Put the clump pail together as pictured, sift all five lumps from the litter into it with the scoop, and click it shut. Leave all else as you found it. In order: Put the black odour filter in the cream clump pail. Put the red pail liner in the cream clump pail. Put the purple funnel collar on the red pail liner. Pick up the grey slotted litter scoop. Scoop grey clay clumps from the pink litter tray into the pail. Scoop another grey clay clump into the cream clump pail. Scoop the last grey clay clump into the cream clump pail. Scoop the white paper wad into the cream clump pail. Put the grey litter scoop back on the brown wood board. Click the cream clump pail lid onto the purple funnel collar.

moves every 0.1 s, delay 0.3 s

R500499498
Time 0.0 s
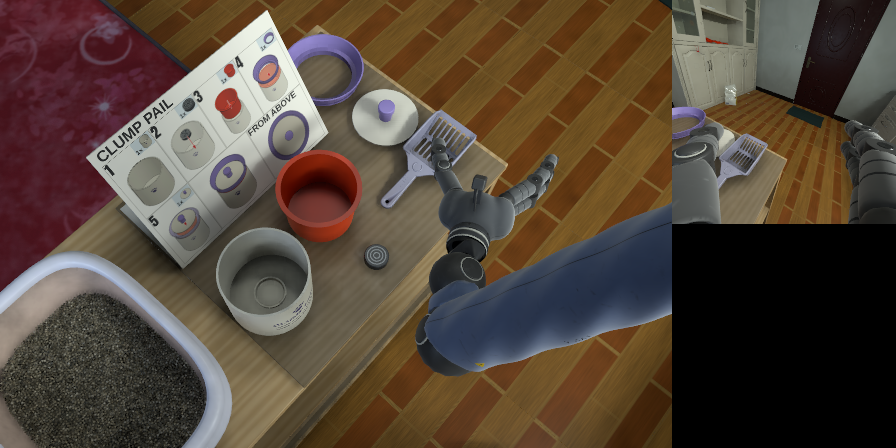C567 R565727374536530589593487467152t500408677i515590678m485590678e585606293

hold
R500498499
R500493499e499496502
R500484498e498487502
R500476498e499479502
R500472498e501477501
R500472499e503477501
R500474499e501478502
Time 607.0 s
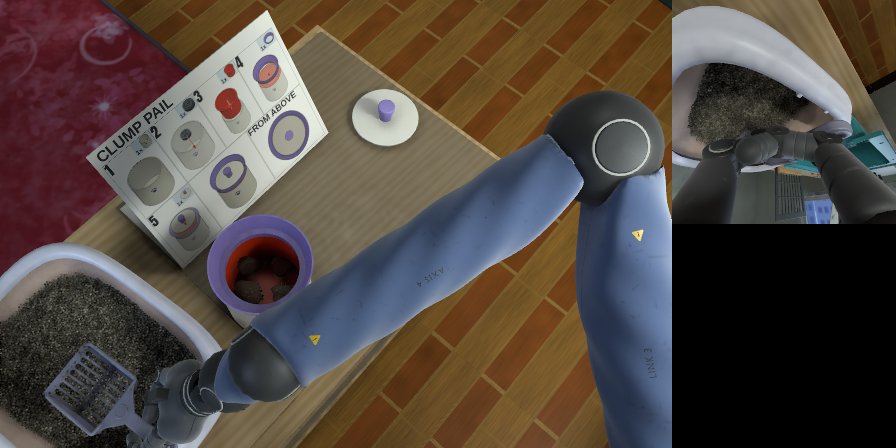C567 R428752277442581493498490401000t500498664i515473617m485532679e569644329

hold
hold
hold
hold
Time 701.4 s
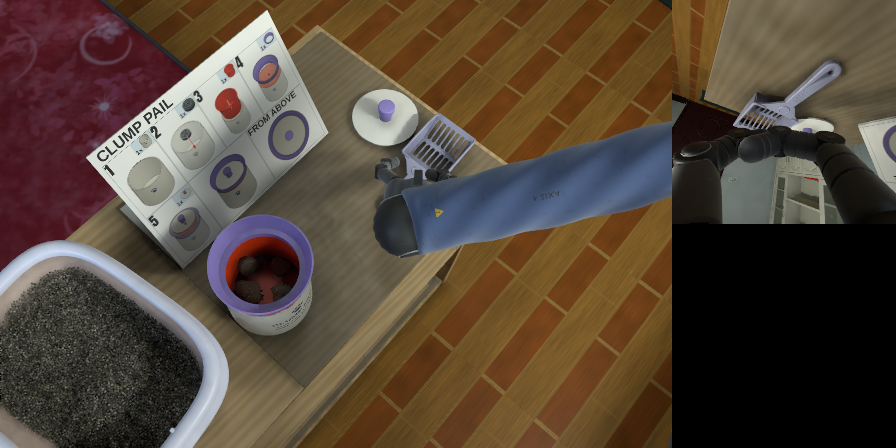C567 R540771390514566573401507513015t500472667i515475619m485544679e614648333

R491490540490488501500t500467507m500497500e548515499
R490487552487485502500t500480501e555528502
R488485553487484502500t500489500i500523506e549544507
R489486552488485502500t500492500e539553511
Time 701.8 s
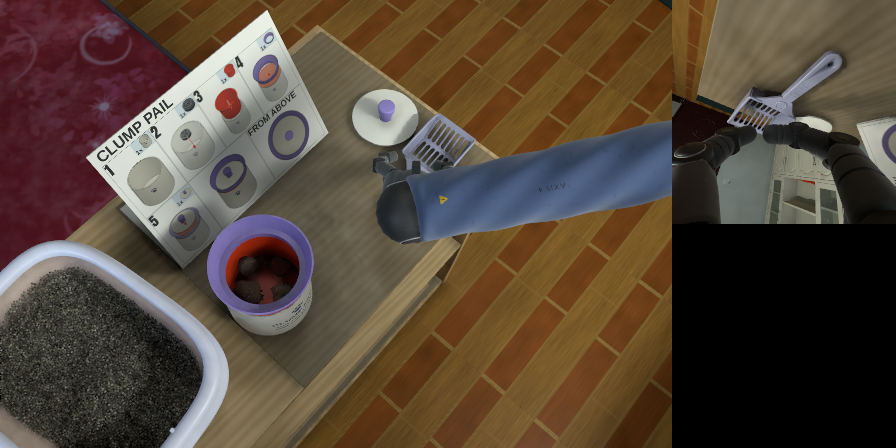C567 R538770399509571569400508505066t500441676i515518672m485542678e623651333

R490487551488485503500t500487501i500499500m500497500e525550511
R490487549488486503500t500504501i500493499m500492498e508537510
R491488544490487503500t500512499i500501500m500500499
R493491527494491502500t500520499m500502500
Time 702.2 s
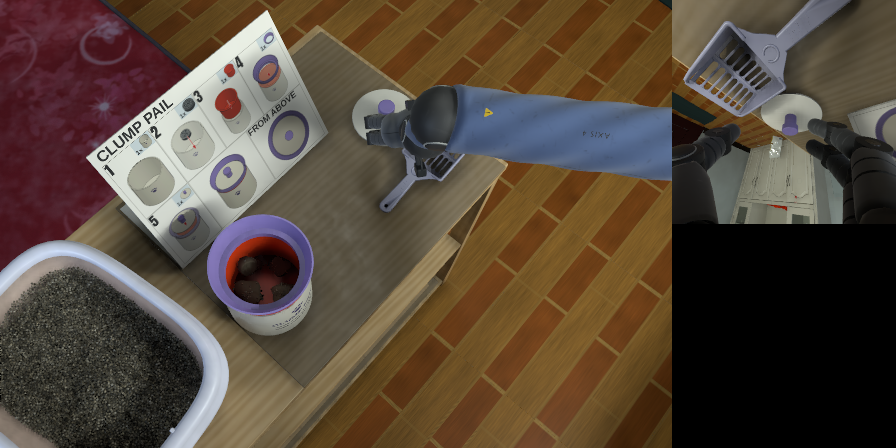C567 R533766418496582557401505486089t500429677i515540678m485541678e635663335

Rt500516499
Rt500513500
Rt500512499
Rt500511499
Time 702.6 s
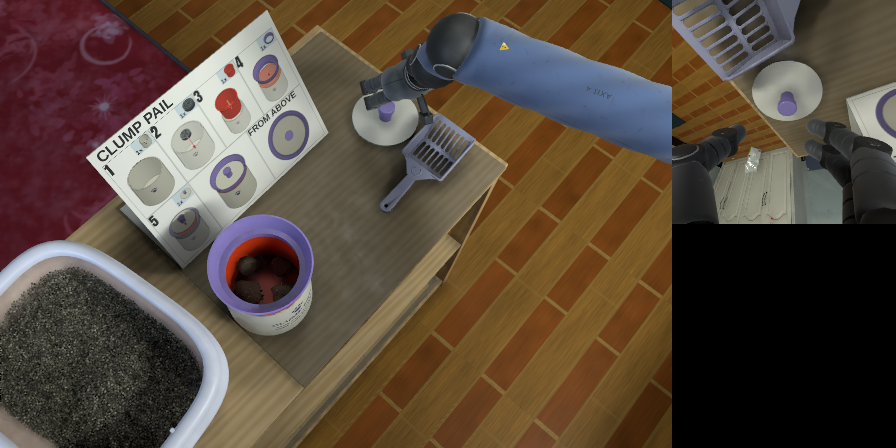C567 R530763433487589544404500471074t500443677i515540678m485540678e634672338

Ri500493499m500494499
R500498499t500514498i500487498m500487498
R500499499t500503500i500499500m500499500
R499509500t500501501m500504501
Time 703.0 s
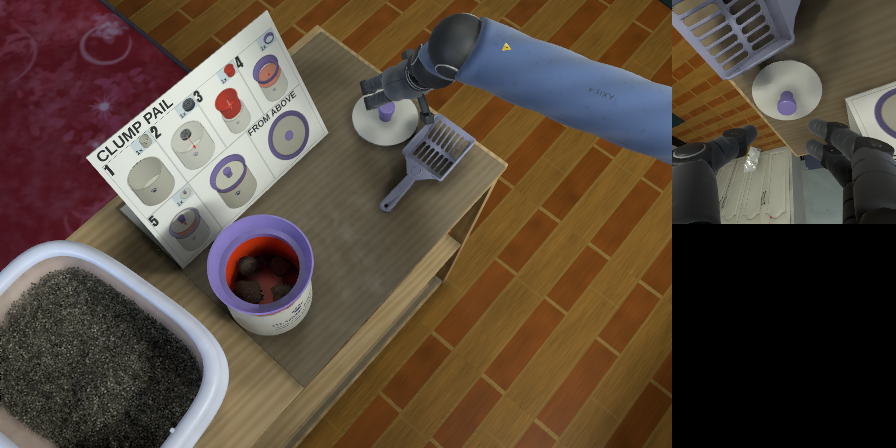C567 R530763432486589544404500471061t500456676i515540678m485540678e635672338

R497521501
R496527502
R497527502
R498522501
